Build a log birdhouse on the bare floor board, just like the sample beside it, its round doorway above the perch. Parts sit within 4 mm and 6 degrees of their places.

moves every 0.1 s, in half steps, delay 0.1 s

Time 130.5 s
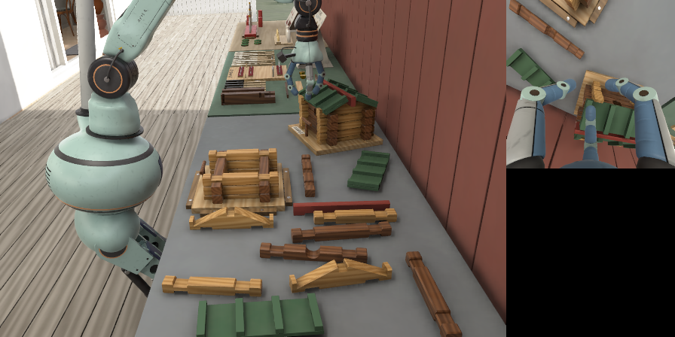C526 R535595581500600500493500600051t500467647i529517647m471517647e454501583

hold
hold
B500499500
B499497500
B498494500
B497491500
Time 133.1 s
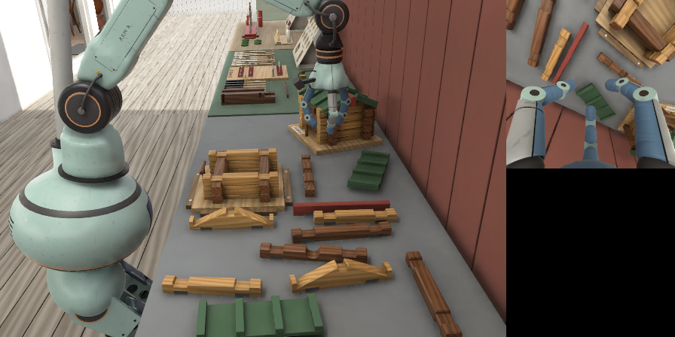C526 R541595509500600500493500600051t500467647i529517647m471517647e460501511

B487464500
R500500500 B487465500
B488466500
B489469500
B490471499
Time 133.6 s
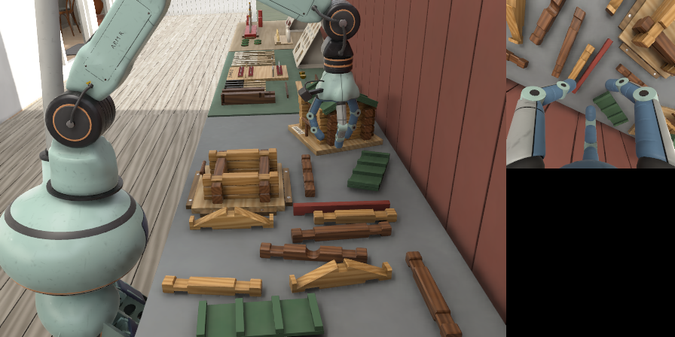C526 R542595489500600500493500600051t500467647i529517647m471517647e462501491

B491473499
B491475500
B492478500
B493480500
B494483500
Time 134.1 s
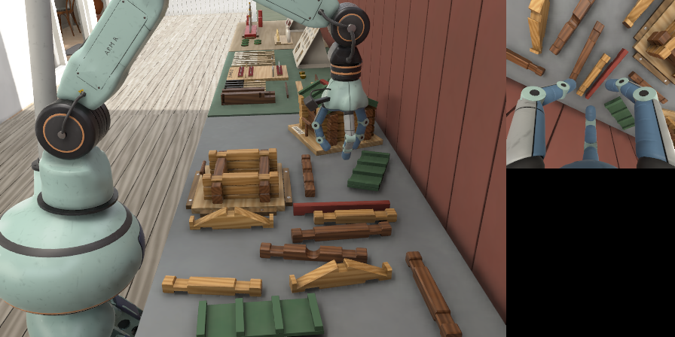C526 R543595475500600500493500600051t500467647i529517647m471517647e463501477

B495486500
B496489500
B498492500
B499496500
hold
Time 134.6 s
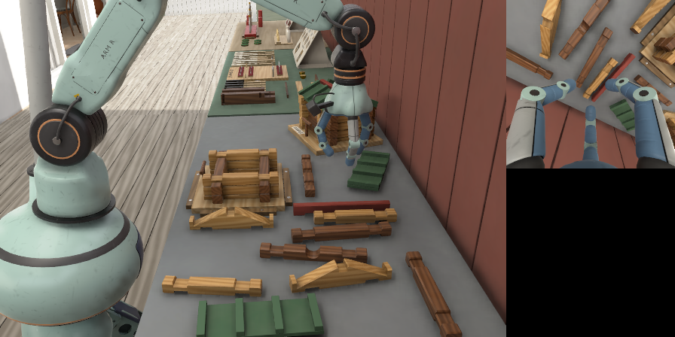C526 R544595469500600500493500600051t500467647i529517647m471517647e463501472

hold
hold
hold
R500516500
R498536503
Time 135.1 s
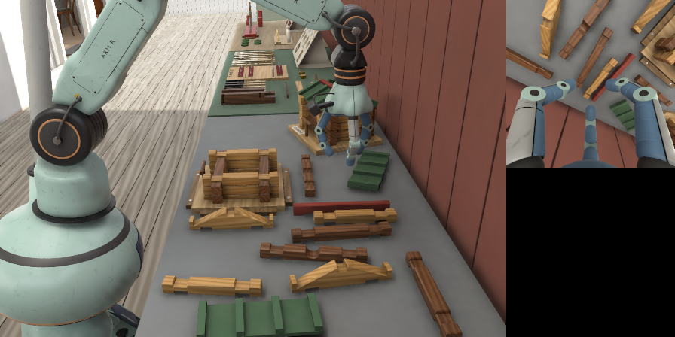C526 R544596469500600500493500600051t500467647i529517647m471517647e464502472

R498566506
R497588508
R496602509
R496602509
R497590508501498498500
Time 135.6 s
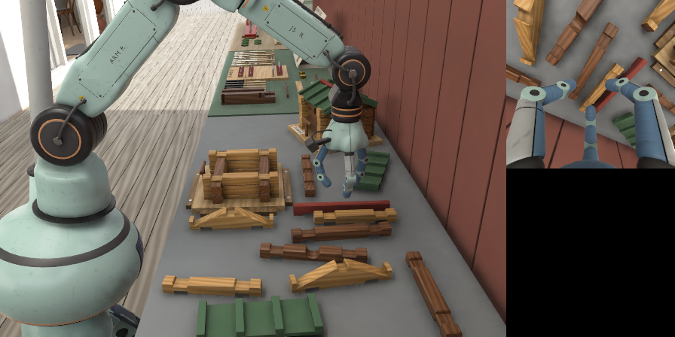C526 R543620472499600500493500600051t500467647i529517647m471517647e472509473

R498572506
R497552505
R498532503
R499514502
hold
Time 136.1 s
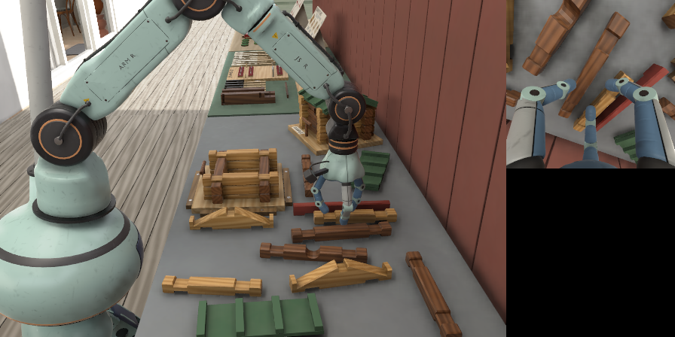C526 R542633473500600500492500600051t500467647i529517647m471517647e476514473

hold
R501512496
R502526489497500501500
R503538492
R502540497t500505500i495497500m504497500
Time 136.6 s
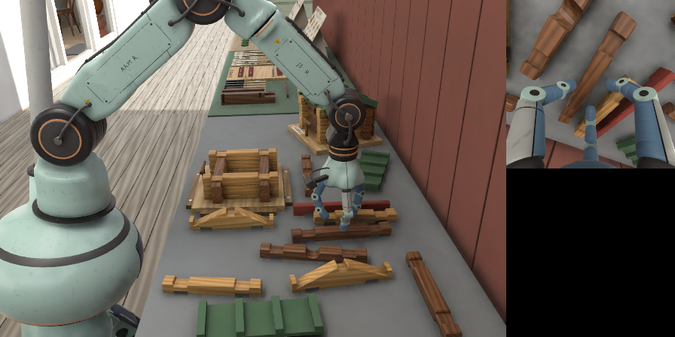C526 R543639471500600499492501600051t500467647i529517647m471517647e479517473

R501532498
R498522499t500505500i495497500m505497500
Rt500505500i495497500m505498500
R500504500t500505500i495497500m505498500
Rt500503500i495497500m505497500
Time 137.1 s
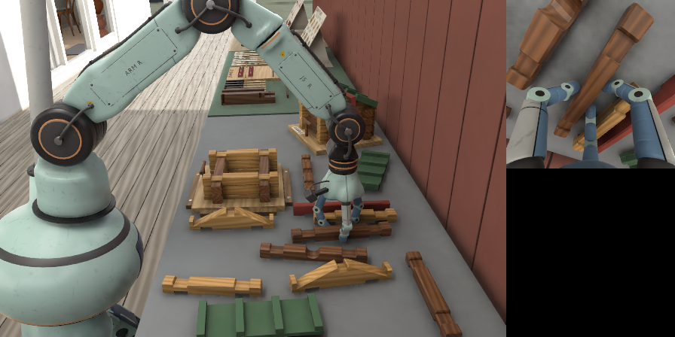C526 R543643471500600499492501600035t500474647i521513647m478513647e481520473

Rt500500499i495496500m500499500
Ri495496499
Rt500502499i498498499m502498499
Rt500507498i496496497m507496497
Rt500510497i492494496m510494496
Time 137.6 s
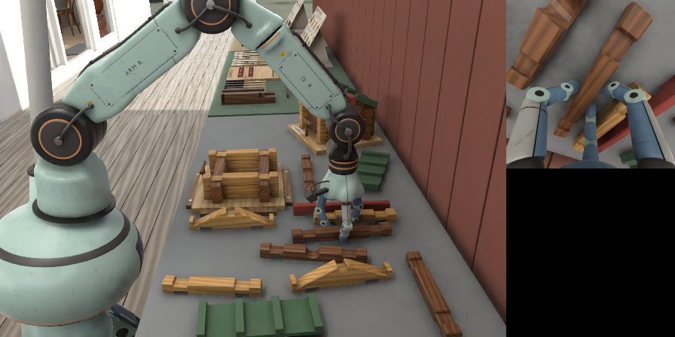C526 R543643471500600499492501600032t500473647i518512647m480512646e481520473

Rt500511497i491493495m509494496
Ri493493496m505494498
Rt500509497i497493498m502494499
Rm500493499
Ri499492498
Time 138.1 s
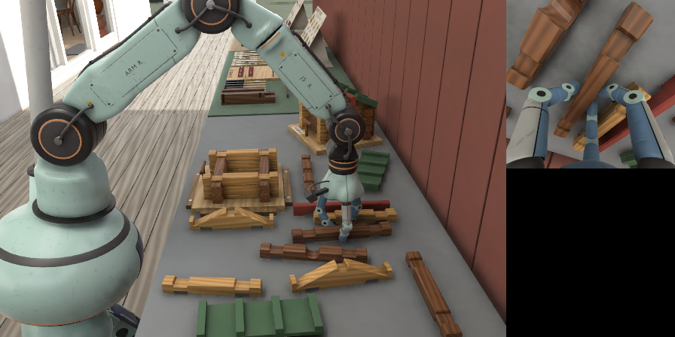C526 R543643471500600499492501600026t500474647i514511645m485511645e481520473

hold
R500496500i495494497m505495497
R498480503500498500500
R493460510500492500500
R479444532500478500500
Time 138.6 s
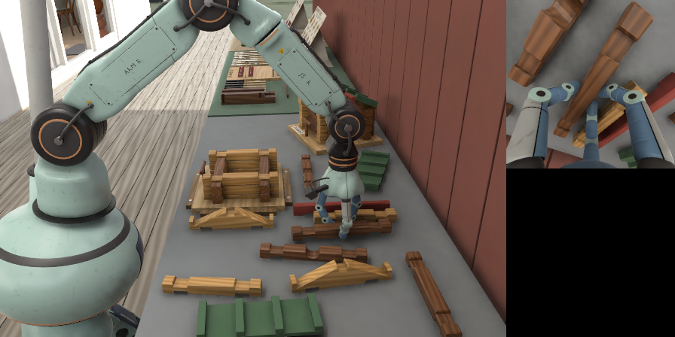C526 R542639472500600499490501599025t500474647i513511645m486511645e479517473

R462438554500462500500
R445444576500448500500
R434454593500438500500
R430460598500432500500
R430460598500432500500
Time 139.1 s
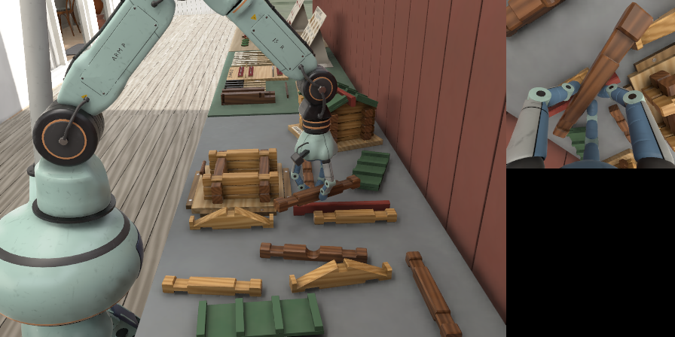C526 R527625493502600499443502582025t500474647i513511645m486511644e464503482

R429462599500432500500
R426464600500430500500
R426478600499430502500
R428490601499430502500
R437500590500438500500
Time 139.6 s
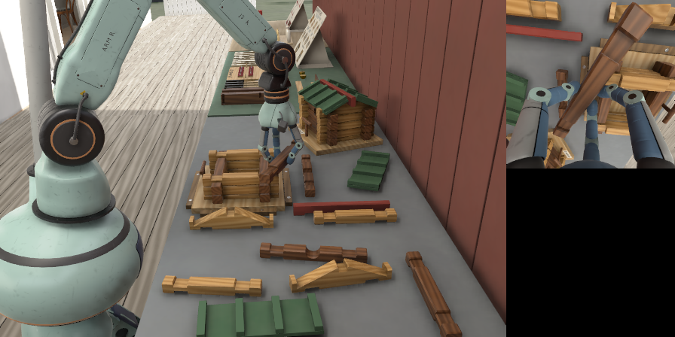C526 R508617520503600499405503530025t500474647i513511645m486511644e450496490

R445504576500448500500
R465512549502466501500
R481518528502480501500
R492514512
hold
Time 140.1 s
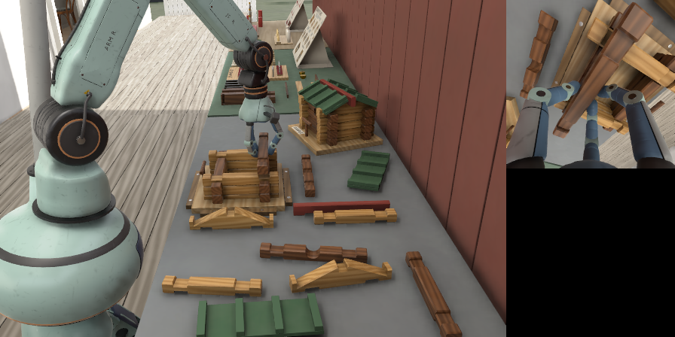C526 R499620532503600499400503501025t500474647i513511645m486511644e448497495

hold
hold
R503508492501498498500
R504518486499498497500
R502522489
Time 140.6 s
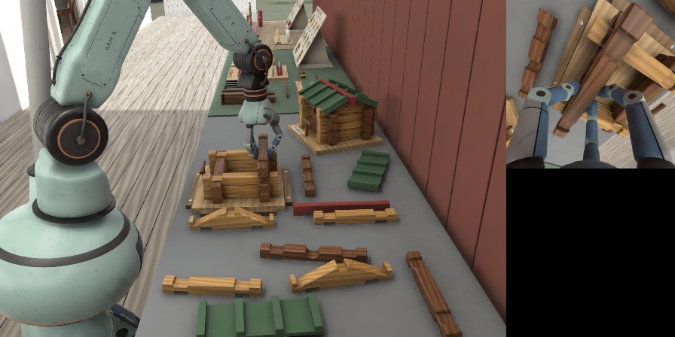C526 R499622531504600500400504500025t500474647i513511645m486511644e449497495

R502522497
R500518500
R500510500
R500504500i496493497m502494498
hold
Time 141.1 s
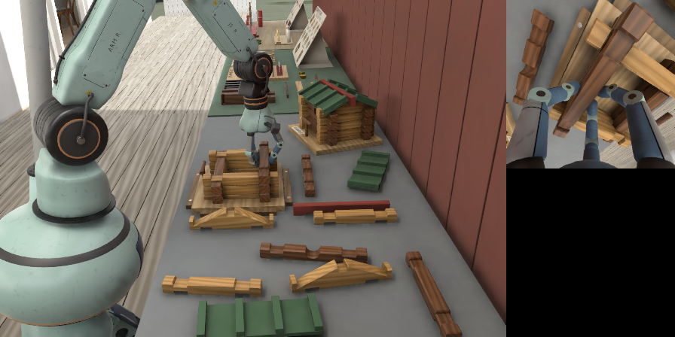C526 R499626531504600500400504500026t500473647i513511645m486511644e451498496

hold
Rt500505498i498496498m501497499
Rt500501500i500500501m501500500
Rt500498500i502501500m498501500
Rt500496500i504502500m496502500
Rt500493500i511505501m490504501
Ri513504501m489504502
Rt500500499i509502501
Rm495501501
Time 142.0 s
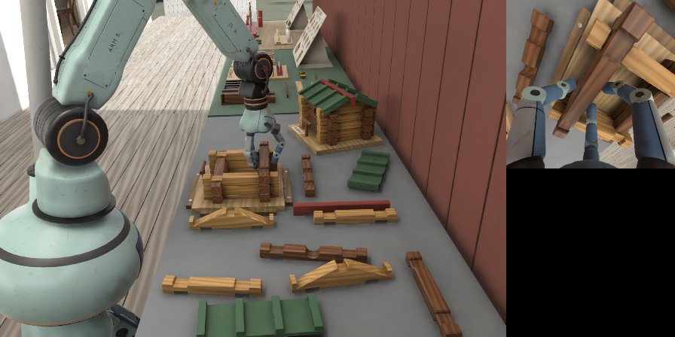C526 R499626531504600500400504500046t500466647i525516646m475516646e451499496

Rt500502500
Ri501500500
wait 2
R500480500
R503462499
R512454503
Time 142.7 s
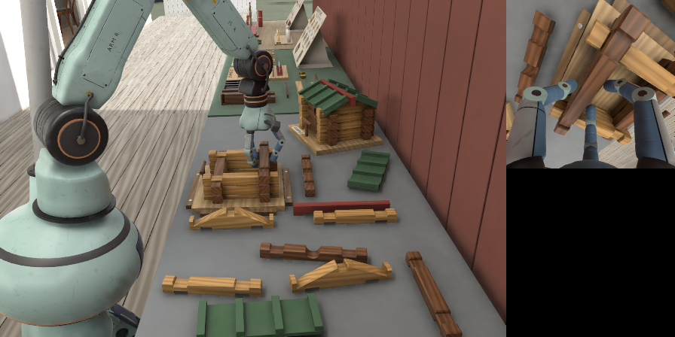C526 R500622531504600500400504500046t500468647i527516646m473516646e449497495

R527458506t500498500i503501500m497501500
R556478513501502503500
R580500520i502501500m498501500
R588532520501502503500
R582554518501502503500
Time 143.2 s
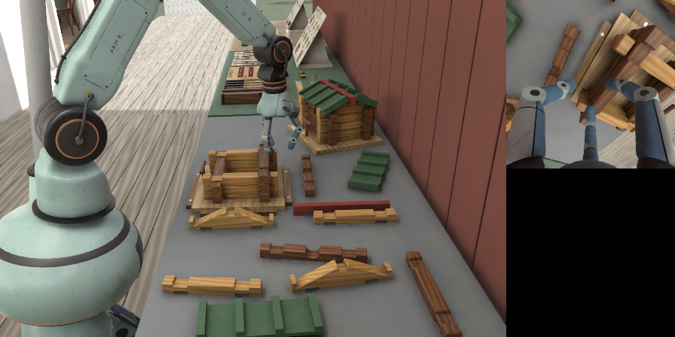C526 R516619534502600500400502502051t500466647i529517646m471517646e457503497

R568564517501502503500
R556562513
R539548509500502500500
R524530507
R512514503
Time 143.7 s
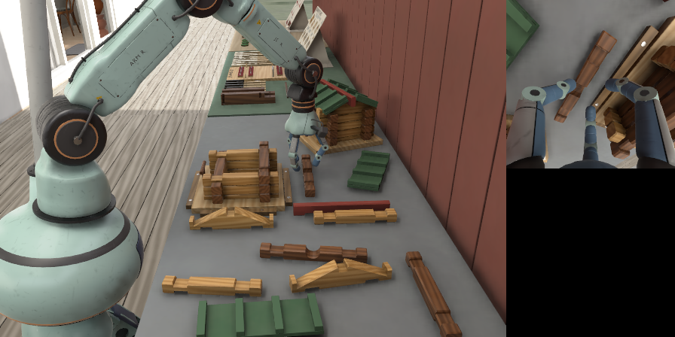C526 R529632538500600499400500503051t500466647i529517646m471517646e470517503

hold
hold
hold
R501512498
R503526499503500499500
R503536499
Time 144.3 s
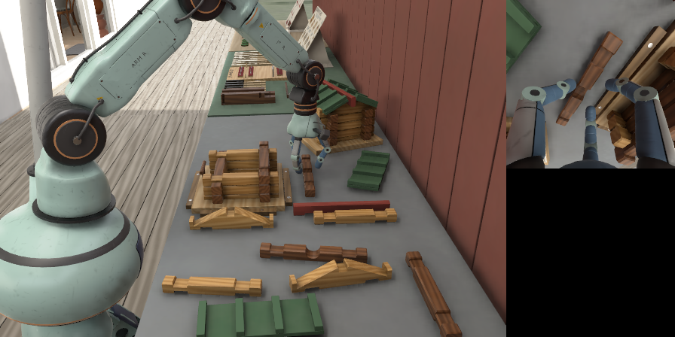C526 R530635538500600500400500503051t500466647i529517646m471517646e471519503

R501540498t500506500i496498500m504498500
R500534500
R500522500t500506500i496498500m504498500
R500510500t500506500i496498500m504498500
Rt500506500i496498500m504498500
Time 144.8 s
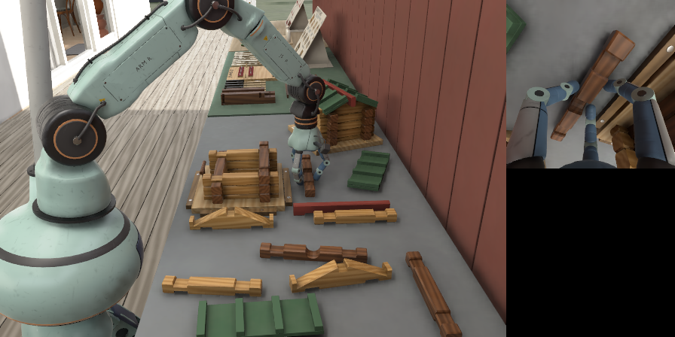C526 R530643537500600501400500503041t500473647i525515646m475515646e474523505

Rt500501499i496497500m504498500
Rt500499499i496497500m504497500
Ri496496500m499500500
Rt500506499i498498499m502498499
Rt500510497i495497497m506496497
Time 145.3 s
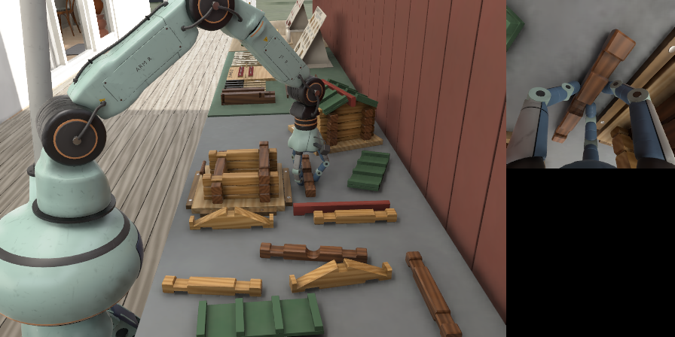C526 R530643537500600501400500503034t500474647i521513647m478513646e474523505

Rt500512496i493495496m509494496
Ri493493496
Rm506493497
Rt500509497
Ri496493498
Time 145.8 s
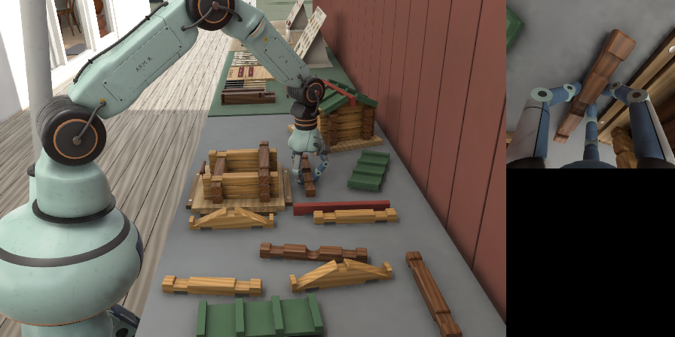C526 R530643537500600501400500503030t500476646i518513645m482513645e474523505

Rm504492498
hold
R500498500
R498482499
R494462498i497493497m503492497
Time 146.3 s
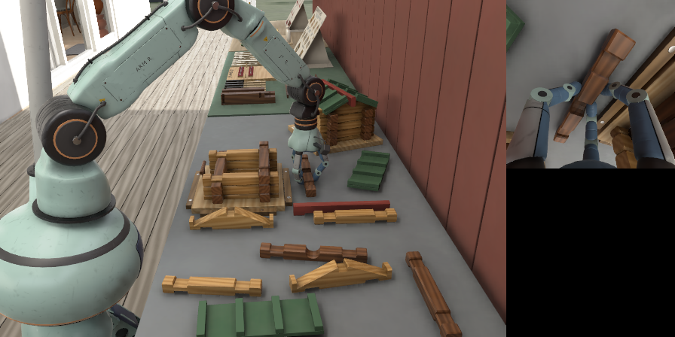C526 R530643537500600501400500503029t500476647i518512646m482512646e473522504

R474436495
R455414492i498493498m503492497
R441404487499500502500
R432410486
R419430485i499493498m502492497
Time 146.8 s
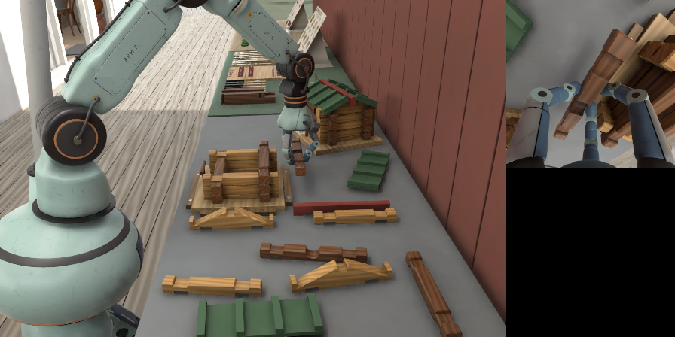C526 R520622535501600501400501504029t500475647i518512645m482512645e459504498

R408458482501502503500
R395478478
R386494477t500511496i500493499m502492498
R383506477498500503500
R388512476
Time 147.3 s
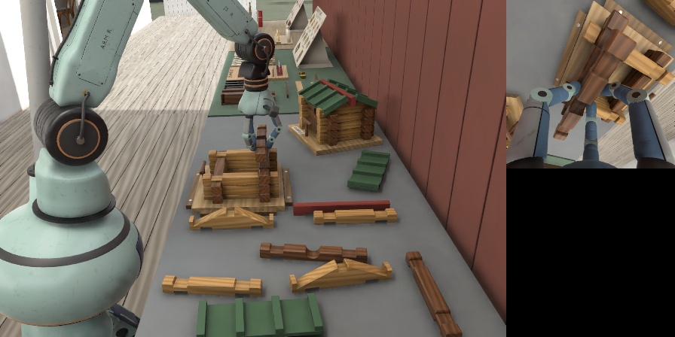C526 R492614530500600501400500505029t500475647i518512645m482512645e441492490

R401516480499502504500
R417518483
R447520489
R473522494
R489514498
